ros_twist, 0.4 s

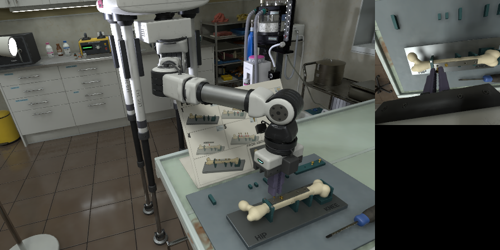R 901 -19 114, 0 0 -100, -4 100 0, 7. Base. Camera 1256 -398 552, -82 35 -45, 43 90 -7

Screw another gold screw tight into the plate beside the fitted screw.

twist: {linear: {x: 0.000, y: -0.002, z: -0.010}, angular: {x: 0.00, y: 0.00, z: 0.00}}
gripper: {position: 0.000}
cmd_vel: {linear: {x: 0.000, y: 0.000}, angular: {z: 0.000}}
